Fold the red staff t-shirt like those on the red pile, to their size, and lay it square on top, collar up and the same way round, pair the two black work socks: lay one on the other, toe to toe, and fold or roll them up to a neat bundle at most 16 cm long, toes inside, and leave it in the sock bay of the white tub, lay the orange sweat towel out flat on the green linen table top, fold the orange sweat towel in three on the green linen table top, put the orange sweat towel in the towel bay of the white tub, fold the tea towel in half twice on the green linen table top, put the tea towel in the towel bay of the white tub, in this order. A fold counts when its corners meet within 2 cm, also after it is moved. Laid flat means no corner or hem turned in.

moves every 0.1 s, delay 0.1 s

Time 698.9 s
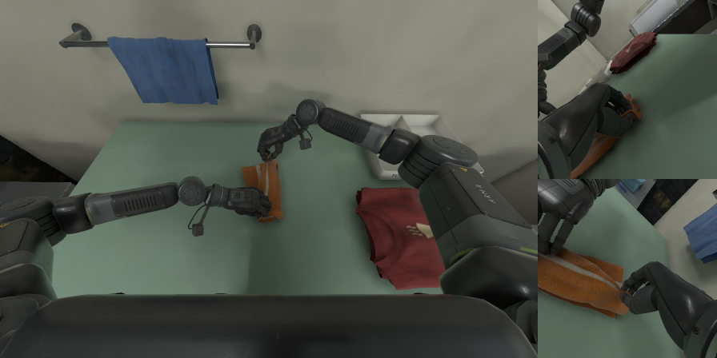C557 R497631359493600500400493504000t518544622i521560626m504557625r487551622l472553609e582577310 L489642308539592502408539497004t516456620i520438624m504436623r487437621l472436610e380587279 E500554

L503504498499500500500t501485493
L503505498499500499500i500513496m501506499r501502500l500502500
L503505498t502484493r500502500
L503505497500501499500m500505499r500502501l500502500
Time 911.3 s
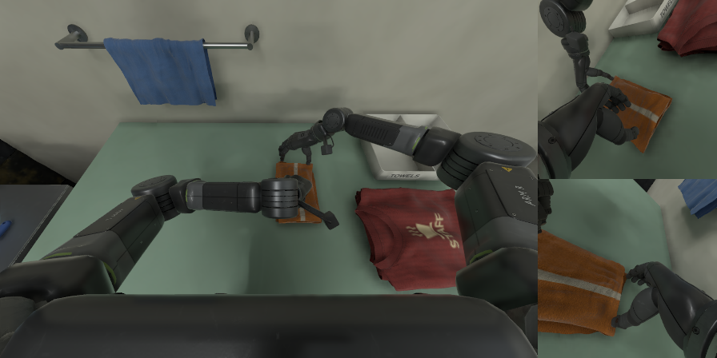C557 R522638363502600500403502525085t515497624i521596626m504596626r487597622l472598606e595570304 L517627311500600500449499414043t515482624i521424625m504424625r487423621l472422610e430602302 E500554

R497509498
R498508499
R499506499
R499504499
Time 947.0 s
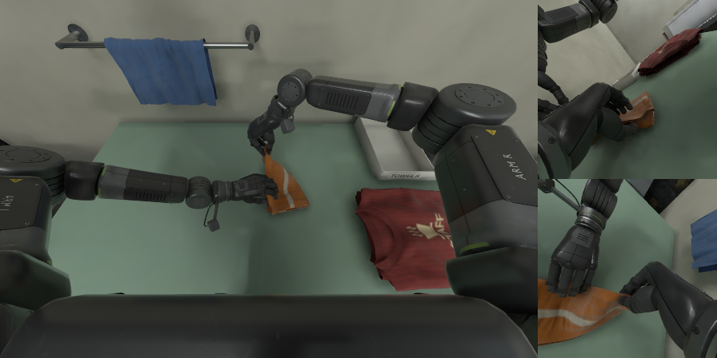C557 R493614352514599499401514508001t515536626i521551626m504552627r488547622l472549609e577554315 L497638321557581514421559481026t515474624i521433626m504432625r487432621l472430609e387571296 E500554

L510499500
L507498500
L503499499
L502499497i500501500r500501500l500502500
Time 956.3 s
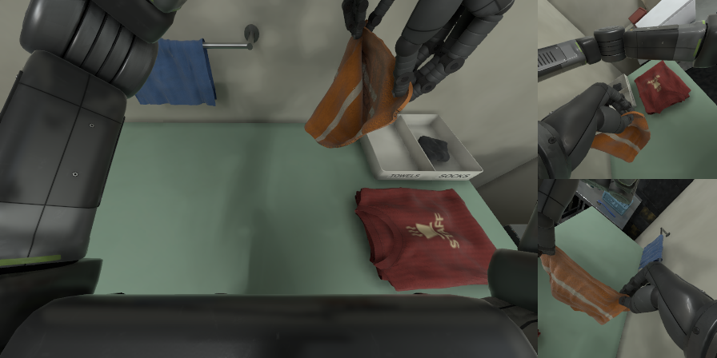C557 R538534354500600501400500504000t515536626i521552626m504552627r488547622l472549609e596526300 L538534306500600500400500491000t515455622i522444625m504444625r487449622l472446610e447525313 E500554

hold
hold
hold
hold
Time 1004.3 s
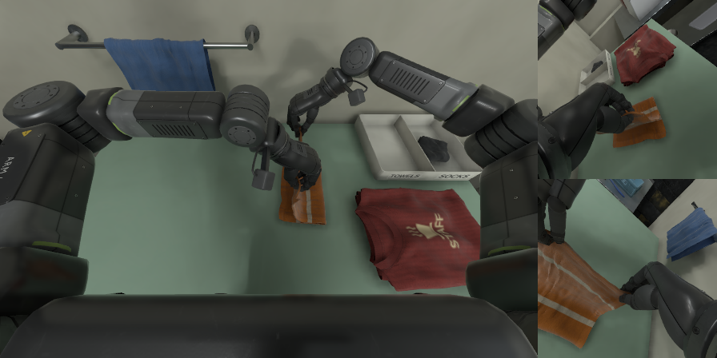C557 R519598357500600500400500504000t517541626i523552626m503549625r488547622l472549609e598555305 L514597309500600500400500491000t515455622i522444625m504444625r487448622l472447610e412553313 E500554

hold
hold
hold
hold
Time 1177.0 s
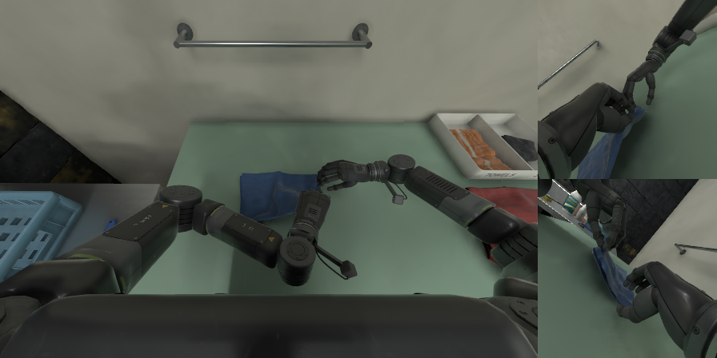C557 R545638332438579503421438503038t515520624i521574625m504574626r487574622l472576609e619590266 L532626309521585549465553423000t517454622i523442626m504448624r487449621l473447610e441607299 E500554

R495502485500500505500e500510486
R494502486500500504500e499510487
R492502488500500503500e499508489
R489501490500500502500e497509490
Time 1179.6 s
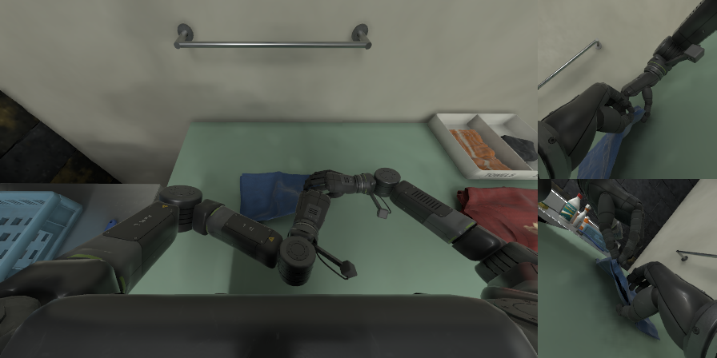C557 R533639325432574503426432503037t516521625i521574625m504574626r487574622l472576609e615599261 L532626309521585549465553423000t517454622i523442626m504448624r487449621l473447610e441607299 E500554

R500500514500500502500t499498500
R500500515501500502500t498497500
R500500514501500502500
R500500513
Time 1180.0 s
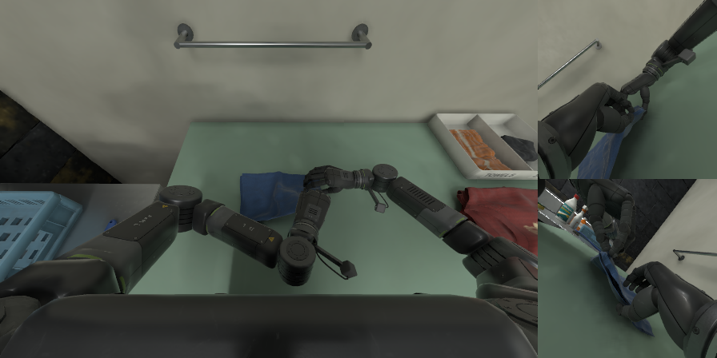C557 R533639330431572503428431503037t516522625i521574625m504574626r487574622l472576609e612601264 L532626309521585549465553423000t517454622i523442626m504448624r487449621l473447610e441607299 E500554

R500500512500500501500t498496500m500499500l500499500
R500500509500500501500
R500500506t497496500
hold
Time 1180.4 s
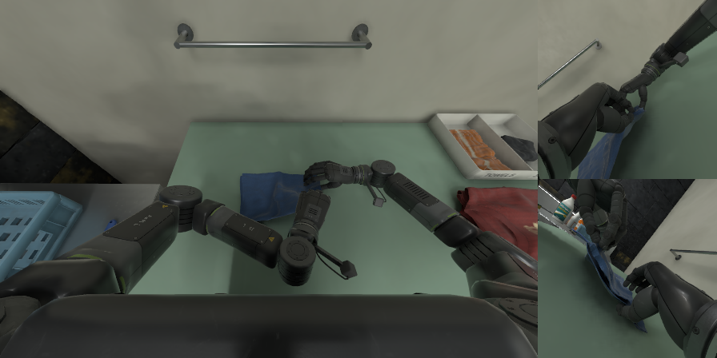C557 R534639335429570504430429503037t516522624i521574625m504573625r487574622l472576609e610603267 L532626309521585549465553423000t517454622i523442626m504448624r487449621l473447610e441607299 E500554

hold
hold
R499500502i500499500r500499500
R499500504t499497500r500498500l500499500
R499500507t500503500i500497500m500498500r500494500l500494500
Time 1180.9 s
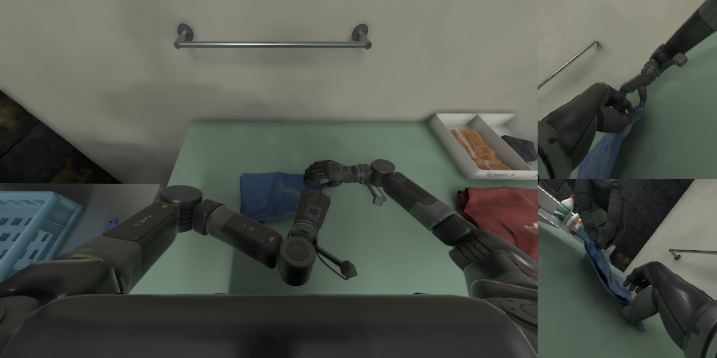C557 R534639336429570504430429503037t515521624i521573625m504573625r487574622l472575609e609603268 L532626309521585549465553423000t517454622i523442626m504448624r487449621l473447610e441607299 E500554

R499500509t501508499i500496499m500497499r500494500
R499500511t501513498i500493499m500496499e495499510
R500500512t500508498i500496499m500497499r500497500l500497500e495498511
R500499512t499495501i500502501m500500501r500503500l500503500
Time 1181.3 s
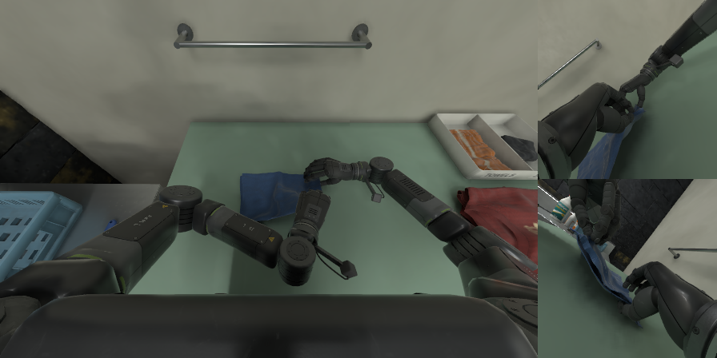C557 R534640339429570504430429503025t516529623i521568625m504570625r487567622l472570609e607603270 L532626309521585549465553423000t517454622i523442626m504448624r487449621l473447610e441607299 E500554

R500499511i500503501m500501501
R500499508
R500500505
hold
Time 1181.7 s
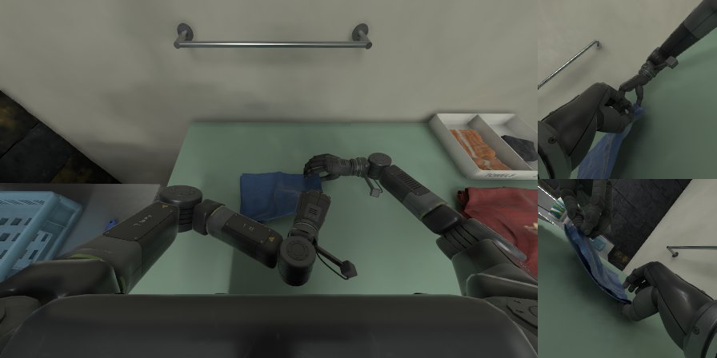C557 R534640343429570503430429503029t515525624i521569625m504570625r487570622l472572609e605603274 L532626309521585549465553423000t517454622i523442626m504448624r487449621l473447610e441607299 E500554

R499499501t500498500
hold
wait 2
R500500501t500501500i500499500m500499500r500495500l500495500
R501501502t500507499i500495499m500497499r500493500l500493500
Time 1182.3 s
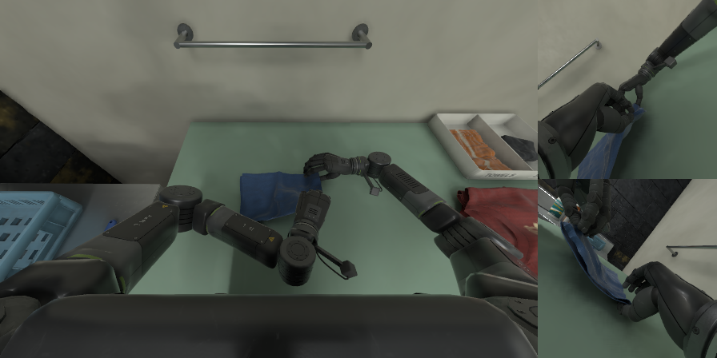C557 R534640344429570504430429503030t515524624i521569625m504570625r487570622l472572609e605603275 L532626309521585549465553423000t517454622i523442626m504448624r487449621l473447610e441607299 E500554

R501502503t501516496i500491498m500495498
R501502503t501518495i499490497m500495498
R501501502t502520493i499489497m500494498r500498500l500498500
R501501501t499492504i500501502m500498502r500496500l500496500
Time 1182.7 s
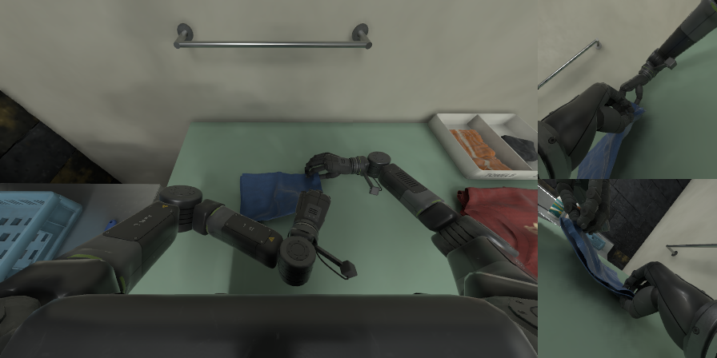C557 R535641345429570504430429503006t516541620i521559623m504564623r487564622l472566609e604604276 L532626309521585549465553423000t517454622i523442626m504448624r487449621l473447610e441607299 E500554

R501501500t498489505m500499502
R501501500t499486505i501507502m500498502r500495500l501495500
R501500499t500493501m500495500
R501501499m500495500l500498500
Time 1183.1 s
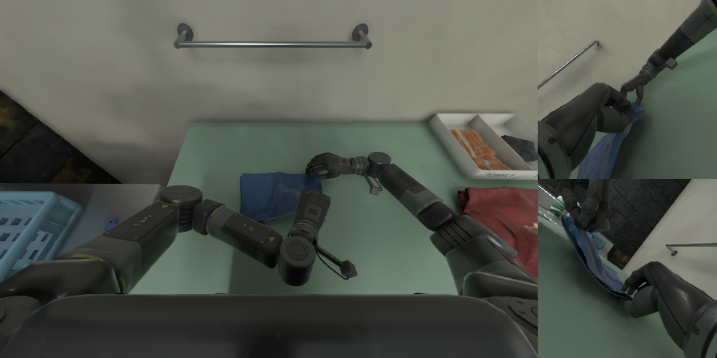C557 R536642346429570504430429503014t515534624i521564625m504561626r487558622l472561609e603604276 L532626309521585549465553423000t517454622i523442626m504448624r487449621l473447610e441607299 E500554

R501501499t500508498i500493499m500499499l500499500
Rt501517495i499488497m500499498
R500499499t503525490i499484495m501496497
Rt503521491i499488496m501495498r500499500l500499500
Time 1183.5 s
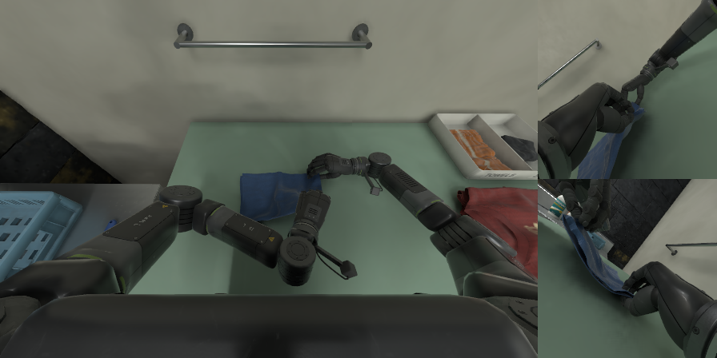C557 R536642346429570504430429503000t516543621i521557624m504558624r487557622l473559609e603604276 L532626309521585549465553423000t517454622i523442626m504448624r487449621l473447610e441607299 E500554

Ri499489496
Ri499488495m500496499r500498500l500498500
Rt503518492i499486495m500495499r500498500l500498500
Rt503518491i500486495m500495498r500498500l500498500
R499498500i500485495m500494498r500498500l500498500
Rt503519491
R499497500i499485494r500498500
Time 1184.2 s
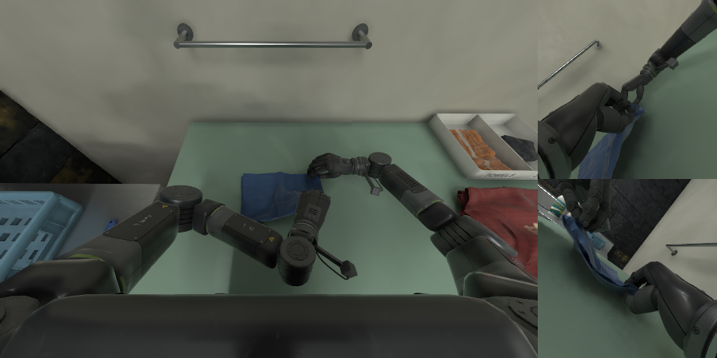C557 R536642346429570504430429503000t516546621i521558625m504556624r487554622l472556609e603604276 L532626309521585549465553423000t517454622i523442626m504448624r487449621l473447610e441607299 E500554

R499496499m500494498l500499500
R499494499t503519490i498485494
R498490500m500493497l500499500
R497486501500500499500t503520490i498484494l500499500
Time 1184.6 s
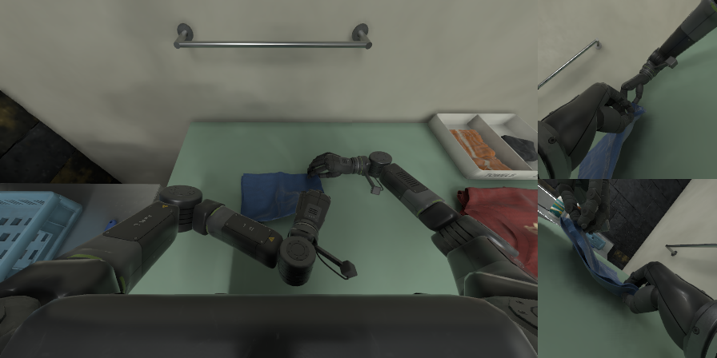C557 R536641346429570504430429503000t516546621i522558625m504555624r487552622l472555609e604603276 L532626309521585549465553423000t517454622i523442626m504448624r487449621l473447610e441607299 E500554

R496483502500500497500r500499500
R495483502500501494500
R494484503500501493500m501493497l500499500
R494485504500500493500i499483493
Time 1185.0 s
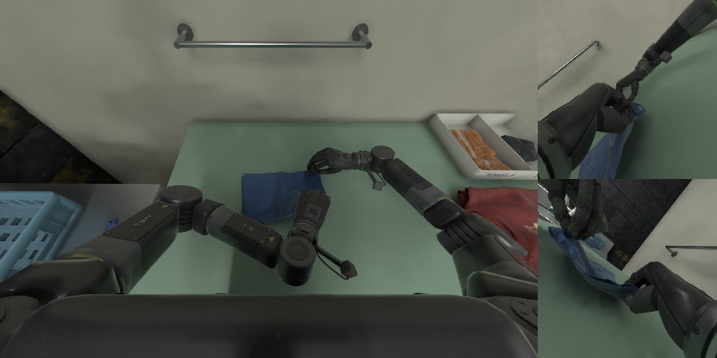C557 R535636346432573504427431503000t515546621i521558626m503555624r487551622l472554609e606601276 L532626309521585549465553423000t517454622i523442626m504448624r487449621l473447610e441607299 E500554

R495487504500500495500
R496491503500500496500
hold
hold
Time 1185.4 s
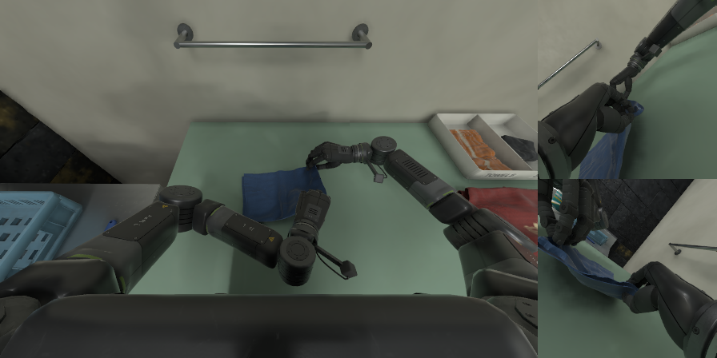C557 R534631348437578504422437503000t515546621i520558625m504555625r487551622l472553609e607598278 L532626309521585549465553423000t517454622i523442626m504448624r487449621l473447610e441607299 E500554

hold
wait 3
R498496500500500499500e503494503 L499498499500500498500
R498492501500500498500e503492505 L498497500500500496500
R497484504500500495500 L497494500500500493500
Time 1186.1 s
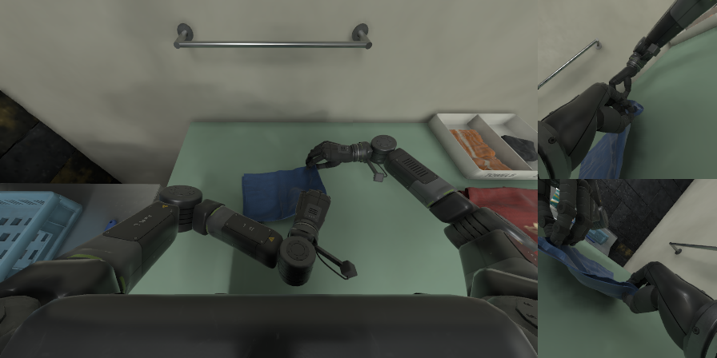C557 R534631348438578504422438503000t515546621i520558625m504555625r487551622l472553609e608597278 L532626309521585549465553423000t517454622i523442626m504448624r487449621l473447610e441607299 E500554

R496479505499500493500 L496491500500500490500e489500500
R496473507500500492500 L496488500500500487500e487500500
R497471506500500492500 L496486501500500485500
R498470506500500491500 L497484502500500485500
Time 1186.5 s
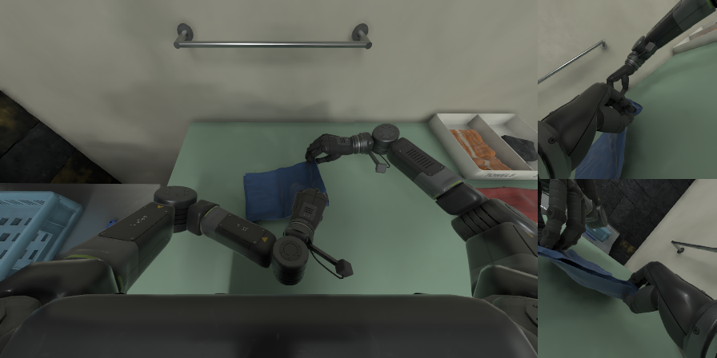C557 R533624350444583503417444504000t515546621i520558625m504555625r487551622l472553609e609592281 L532623309532581549472557423000t517454622i523442626m504448624r487449621l473447610e437608298 E500554

R498470505499500491500 L497483502500500485500
R498470505499500492500 L498481501500500485500
R499470505500500492500 L498480501500500485500e491500499
R501469504500500492500 L500477502500500485500
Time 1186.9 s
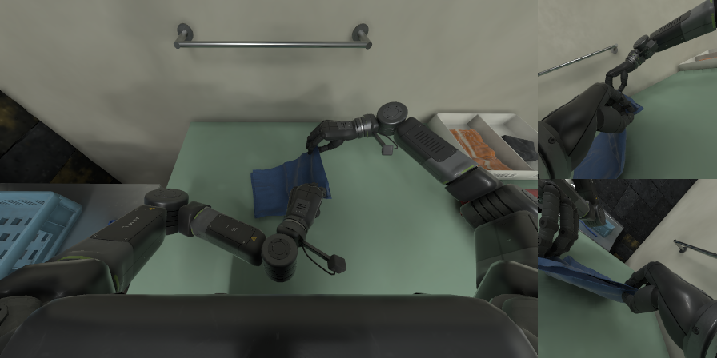C557 R533613353454589503411454504000t515546621i520558625m504555625r487551622l472553609e610584285 L532616310547574548483561423000t517453622i523442626m504448624r487449621l473447610e431609297 E500554

R502470503500500492500 L501474503500500485500
R503469504500500492500 L502471502500500485500
R503470503500500492500e500478510 L503469502500500486500e501499502
R504470503500500492500e499477510 L504469502500500486500e504498503
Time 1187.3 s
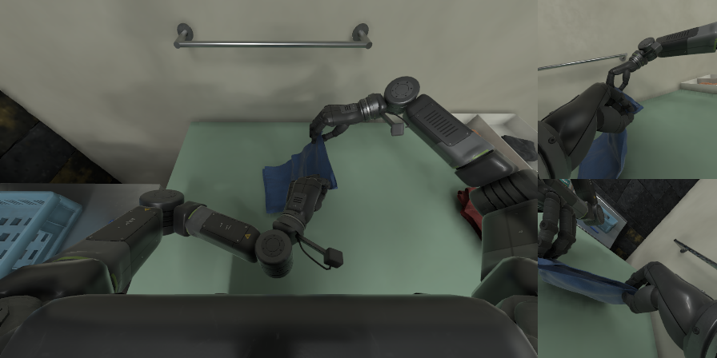C557 R534602354464593502407464504000t515546621i520558625m504555625r487551622l472553609e610577289 L533606312561563548496563423000t517453622i523441626m504447624r487449621l473447610e429609296 E500554

R505470503500500493500 L506468503500500485500e506498503
R505471503499500493500 L506470503500500486500e507499501
R506472503499500494500 L506472502500500488500e509499502
R507472502500500495500 L507473502500500490500
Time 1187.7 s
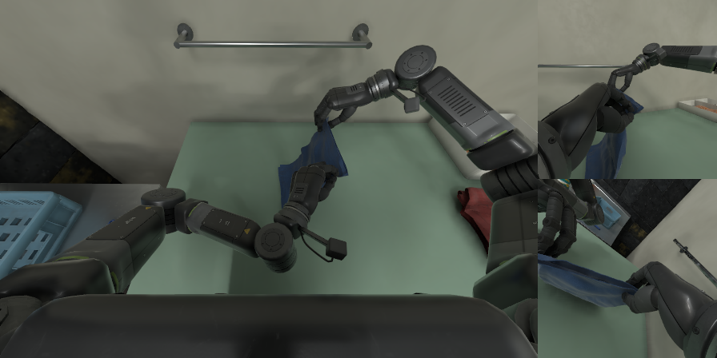C557 R537592356473596502404473504000t515546621i520558625m504555625r487551622l472553609e610569292 L535595313572550548508563422000t517453622i523441626m504447624r487449621l473447610e431608297 E500554

R508471502500500495500 L509472502500500490500
R509471502500500495500 L510472502501500491500
R510472502500500495500 L510473501501500491500e517497504
R510475502500500496500 L510475501500500491500e517496504
